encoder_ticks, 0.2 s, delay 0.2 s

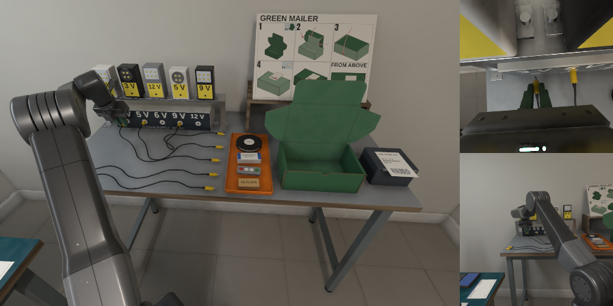R joints 18 60 35 -14 64 37, 773 -344 46, 26 -32 -91, -77 -63 0, 11. Torso joints 283. Base. Head -47 39. Camera -109 -64 536, 53 -57 -63, -73 -68 0
2248,2735,2447,1885,2782,2469,11,283,0,0,2048,1516,2489

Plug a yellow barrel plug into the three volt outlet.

2257,2771,2373,1892,2817,2449,0,283,0,0,2048,1516,2489
